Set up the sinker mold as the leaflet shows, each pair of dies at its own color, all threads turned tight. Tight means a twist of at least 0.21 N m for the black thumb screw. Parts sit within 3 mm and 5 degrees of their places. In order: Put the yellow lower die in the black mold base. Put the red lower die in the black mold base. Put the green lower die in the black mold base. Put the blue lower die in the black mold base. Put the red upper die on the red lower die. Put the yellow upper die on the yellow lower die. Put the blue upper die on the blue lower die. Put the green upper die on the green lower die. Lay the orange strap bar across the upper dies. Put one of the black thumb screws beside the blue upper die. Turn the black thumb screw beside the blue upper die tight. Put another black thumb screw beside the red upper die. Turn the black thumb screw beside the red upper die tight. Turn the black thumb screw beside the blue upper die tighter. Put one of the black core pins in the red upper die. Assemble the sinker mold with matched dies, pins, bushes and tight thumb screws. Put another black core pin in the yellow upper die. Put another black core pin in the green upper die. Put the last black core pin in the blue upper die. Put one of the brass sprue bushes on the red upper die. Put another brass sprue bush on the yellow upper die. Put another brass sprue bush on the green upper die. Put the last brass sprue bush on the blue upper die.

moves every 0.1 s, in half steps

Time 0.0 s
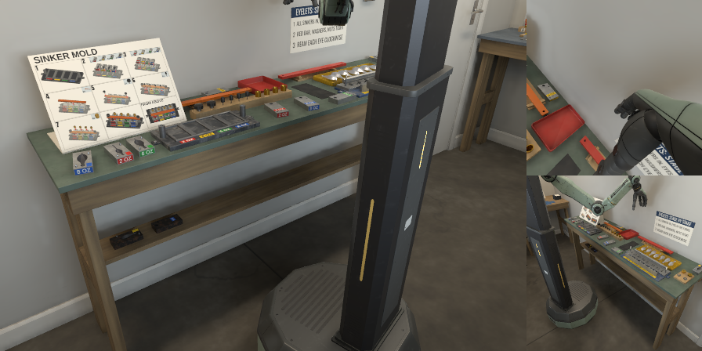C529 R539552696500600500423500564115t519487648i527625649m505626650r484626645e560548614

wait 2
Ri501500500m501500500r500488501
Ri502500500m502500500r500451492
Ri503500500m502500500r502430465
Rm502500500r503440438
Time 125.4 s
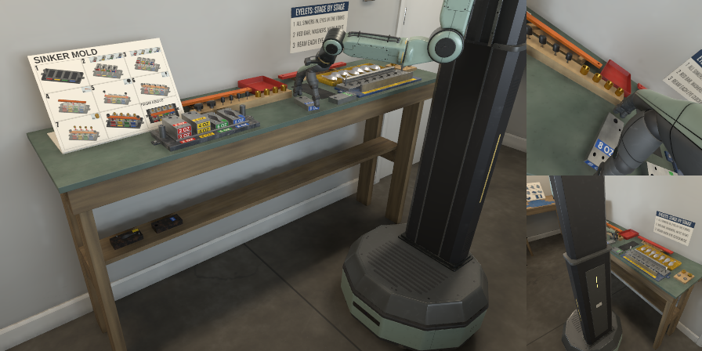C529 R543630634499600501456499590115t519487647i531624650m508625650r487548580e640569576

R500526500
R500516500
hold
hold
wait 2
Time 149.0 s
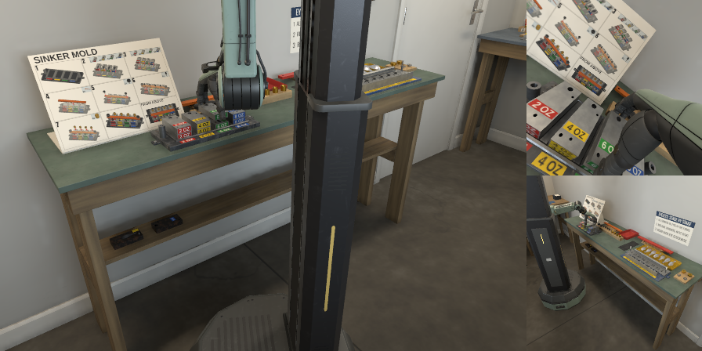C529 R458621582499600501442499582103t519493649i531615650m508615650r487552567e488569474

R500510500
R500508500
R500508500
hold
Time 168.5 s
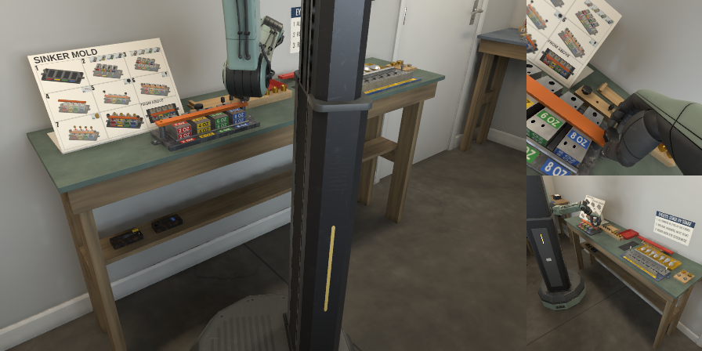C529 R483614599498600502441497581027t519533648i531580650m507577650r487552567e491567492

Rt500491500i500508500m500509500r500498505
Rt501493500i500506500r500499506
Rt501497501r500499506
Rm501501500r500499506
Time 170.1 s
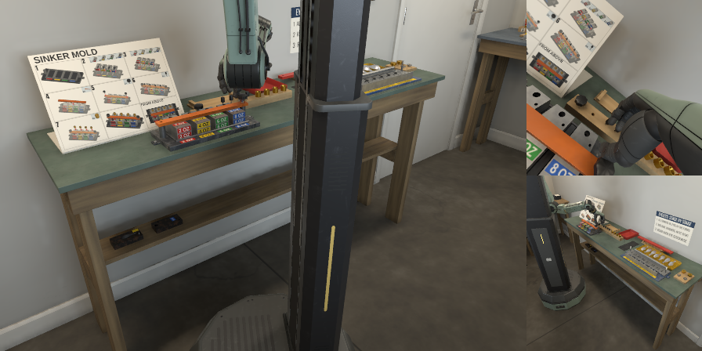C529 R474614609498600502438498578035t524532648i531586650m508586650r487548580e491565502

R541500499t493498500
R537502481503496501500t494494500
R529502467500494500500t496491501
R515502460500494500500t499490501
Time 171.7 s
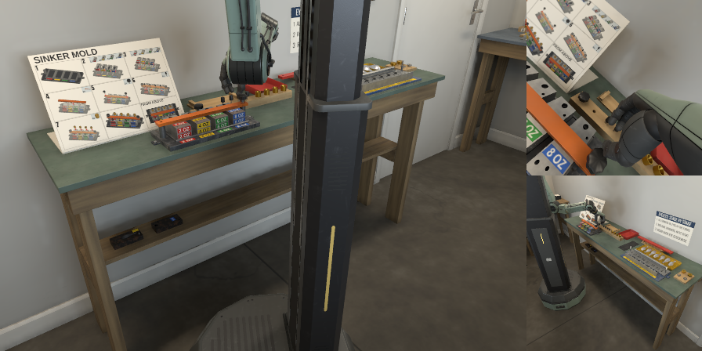C529 R476614610498600502429497570033t522535647i531586650m508586650r487548580e492564506

R535502471500496500500t494491501
R520502461500494500500t499490501
R501502458t502490501
R485502467499496498500t504494501
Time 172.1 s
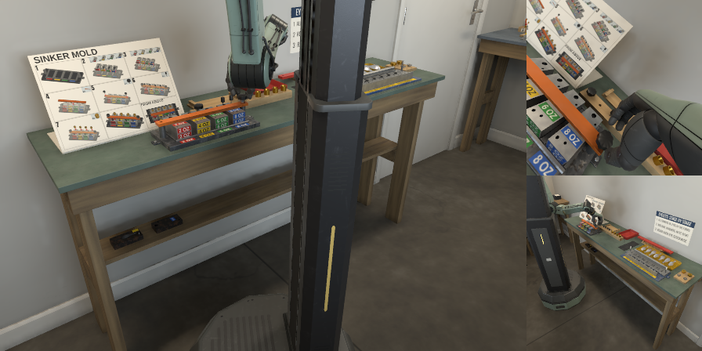C529 R482614602497600503426496567043t513524648i531586650m508586650r487548580e493565500

R472502477499496498500t505497501
R464500492500496500500t504500501
R462500508498496501500t505503500
R469500523500496500500t503506500
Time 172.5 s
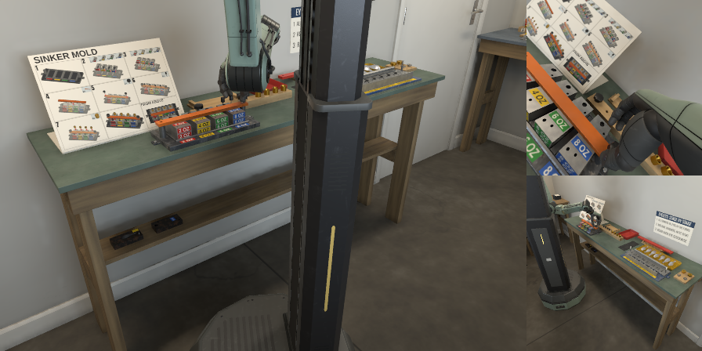C529 R475615600498600502424498565050t520517650i531586650m508586650r487548580e491566499

R479498536501496502500t501509499
R495500542501496502500t498511499
R514498540502496499500t494510499
R531500530502496499500t490505499
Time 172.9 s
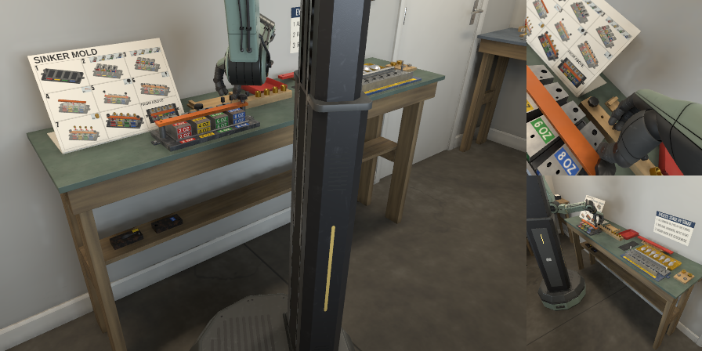C529 R472614607498600502422498563037t527530648i531586650m508586650r487548580e491564506

R543502513500494500500t490499500
R543502494t491495500
R540502476500496500500t495491501
R525502463500494500500t498489501
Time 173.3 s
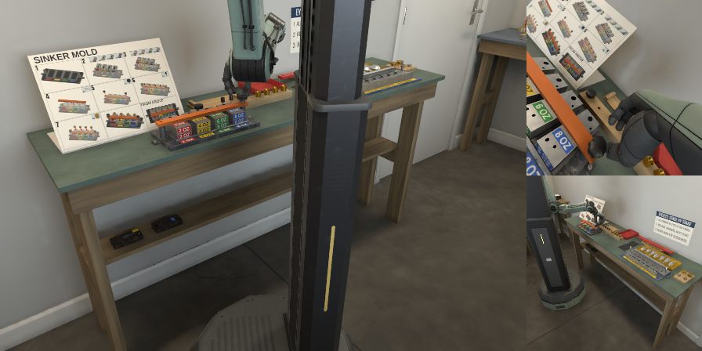C529 R480615607498600502420497560034t514533647i531586650m508586650r487548580e494563507

R508500459t502489502
R488502464500496500500t504492501
R475502474500496500500t506496501
R466500489500496500500t505499500
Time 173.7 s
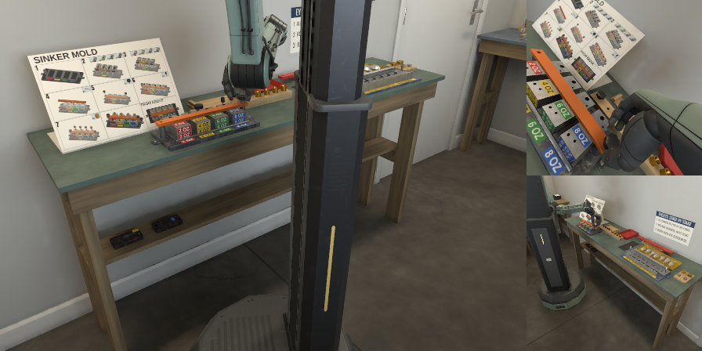C529 R479615599498600502418497557048t515520649i531586650m508586650r487548580e493565501

R460500505500496500500t505503500
R465500520500496500500t503505500
R475500533500496500500t501509500
R491500539501496502500t498511500
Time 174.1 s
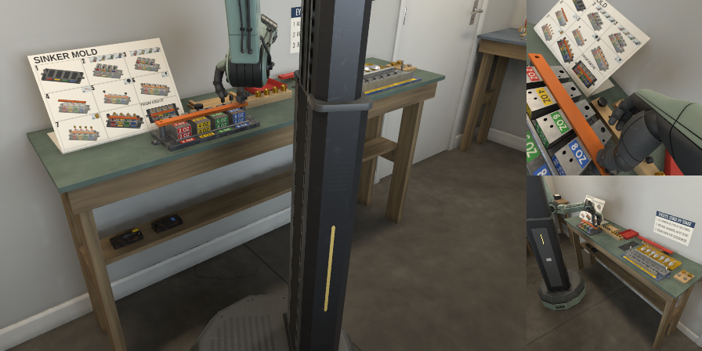C529 R472615602498600501416498555049t527518649i531586650m508586650r487548580e491564504

R509500540501496502500t493511499
R528500533500496500500t491506499
R540500517500494500500t489500499
R545502497t491494500
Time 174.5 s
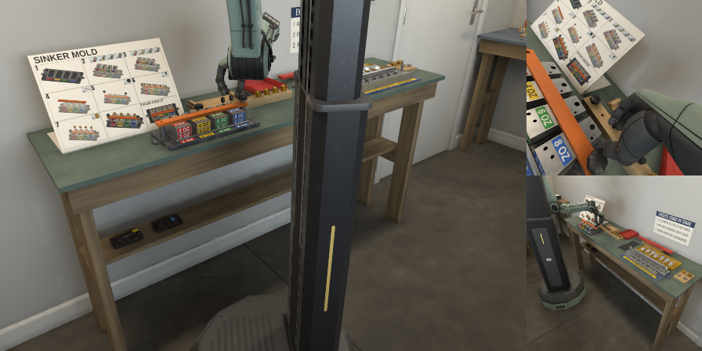C529 R475615608498600501415497552031t521536647i531586650m508586650r487548580e493562511

R542502481502496499500t493490501
R529502467500494500500t497488502
R512502459t501489502
R500502467500498500500t504492501
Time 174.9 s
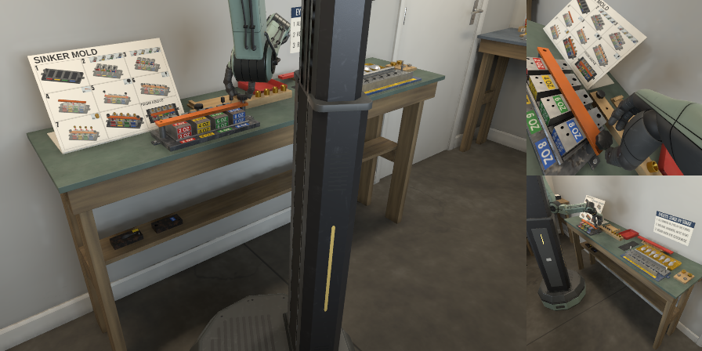C529 R481615602497600501413497550042t513525648i531586650m508586650r487548580e495563507

R500500485t506496501
R501500497t505498500
Rt503502500
Rt502504500
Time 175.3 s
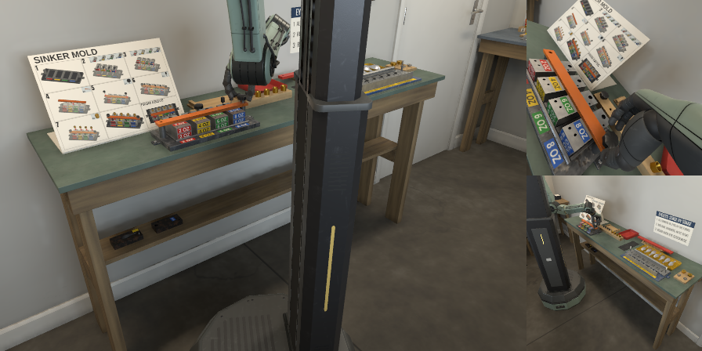C529 R481615600497600502413497549046t519521649i531586650m508586650r487548580e494564505

hold
Rt500503500
Rt500503500
R497500499t500504500
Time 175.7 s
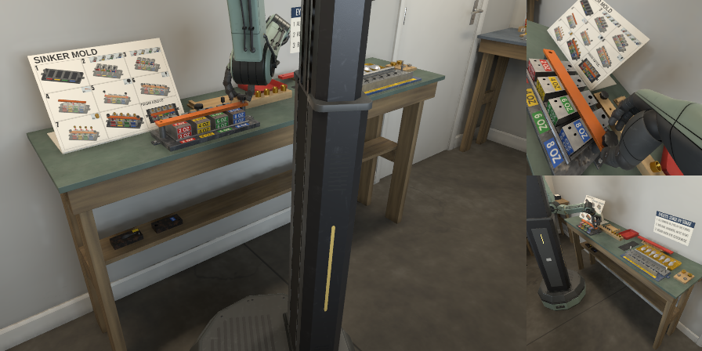C529 R481615600497600502413497549044t519523649i531586650m508586650r487548580e494564505

R485500491t501504499
R472500486
R462500493t501505499
R458500508t501507499
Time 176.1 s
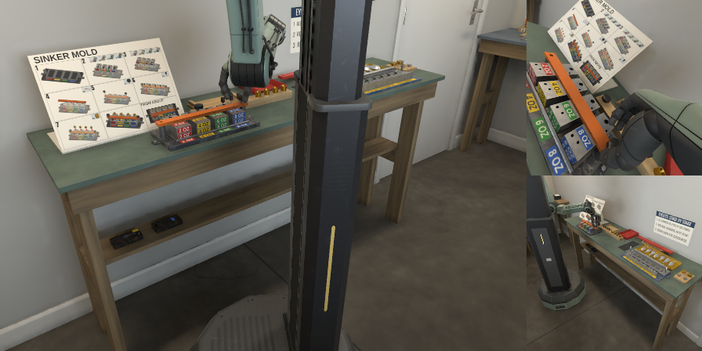C529 R477615598498600501413497549047t519521649i531586650m508586650r487548580e493565503

R465500525t500510499
R477500537t497511499
R497500543t495509499
R515500539t492504499
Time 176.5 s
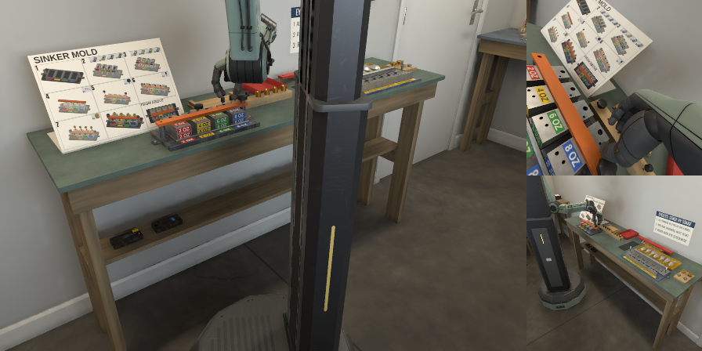C529 R471615604498600501413497549035t524532648i531586650m508586650r487548580e492563508

R532500523t493499500
R541500508t494495500
R541500488t496492501
R534502474t498489502
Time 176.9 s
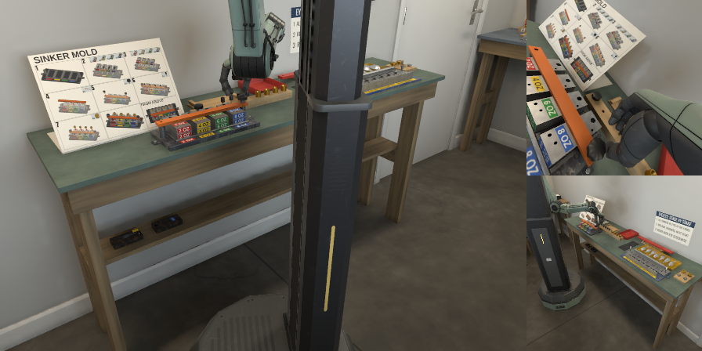C529 R478615607497600502413497549033t515534647i531586650m508586650r487548580e494562511

R521502464t501489502
R503502459t504490502
R484502464t506494501
R470500476t505498500
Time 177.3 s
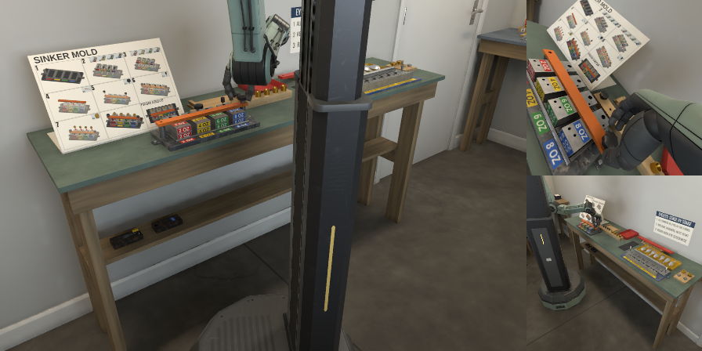C529 R480615599497600502413497549046t516521649i531586650m508586650r487548580e494564504

R463500495t505501500
R463502510t503503500
R469500525t502507500
R479500536t499509499
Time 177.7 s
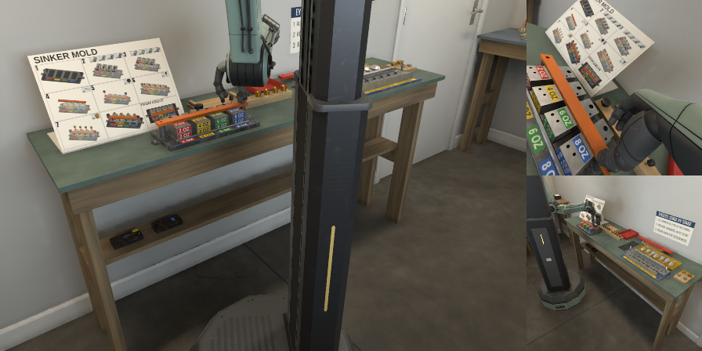C529 R472615600498600501413497549050t525517650i531586650m508586650r487548580e492564504

R497500541t495511499
R515500539t492508499
R535502528t489503499
R545502513t490497500
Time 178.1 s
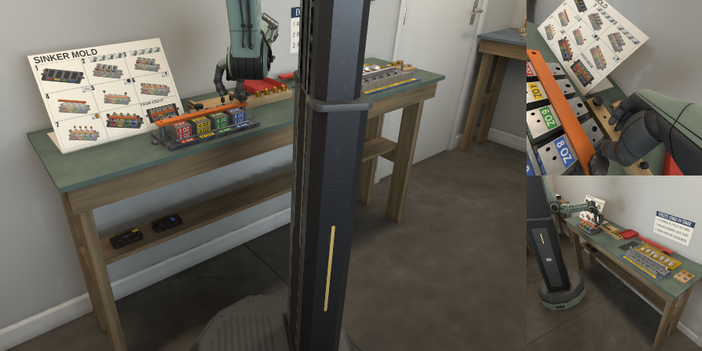C529 R473615607498600501413497550032t523535647i531586650m508586650r487548580e493562511

R546502490t491492501
R538502472t495489502
R520502462t499489502
R502500462t503491501
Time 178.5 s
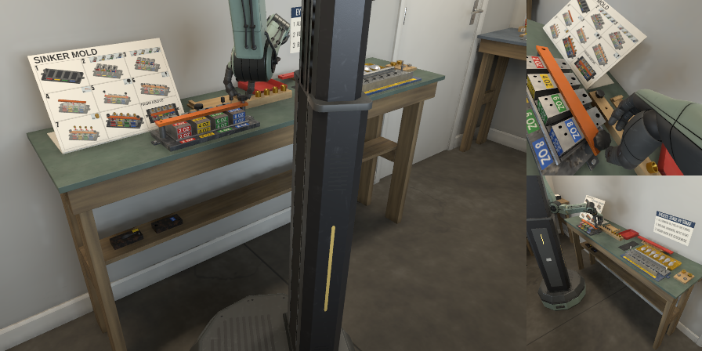C529 R481615603497600502413497549041t513526648i531586650m508586650r487548580e495563508

R485500467t505495501
R472502477t506498500
R464502494t505501500
R460500509t504504500
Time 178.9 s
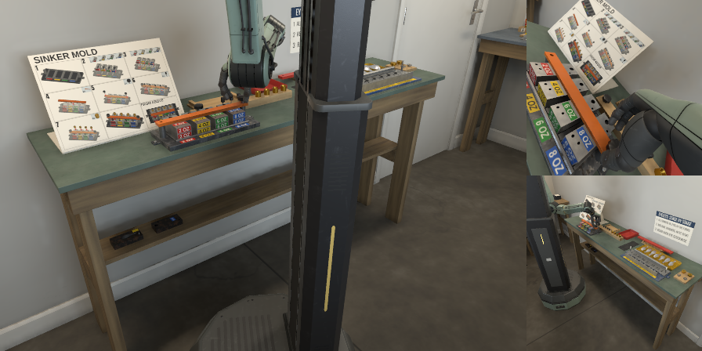C529 R476615598498600502413497549051t519517649i531586650m508586650r487548580e493565502

R468498526t502508499
R480500538t499509499
R497500543t496511499
R514498542t492508499
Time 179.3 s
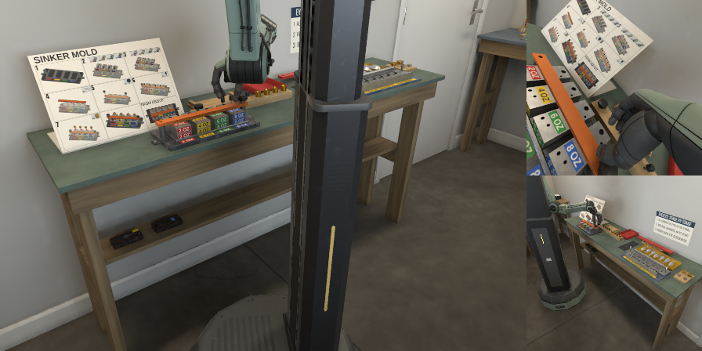C529 R471615604498600501413497550040t528527648i531586650m508586650r487548580e492563508

R535500528t489502500
R545502513t490497500
R546502490t492493501
R538502472t496489502
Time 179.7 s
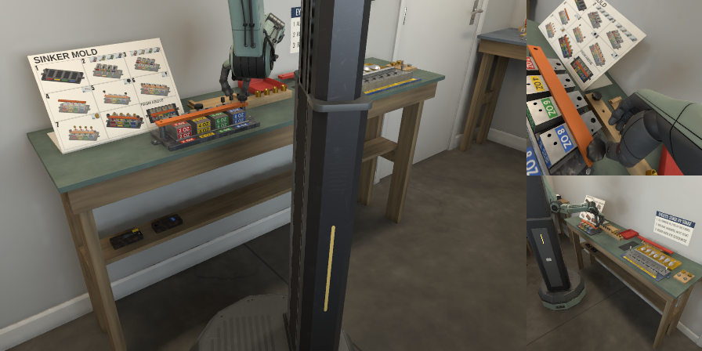C529 R478615607497600502413497549033t515535647i531586650m508586650r487548580e494562511

R521502464t500489502
R506500460t504490502
R500496465t505495501
R498494477t505499500
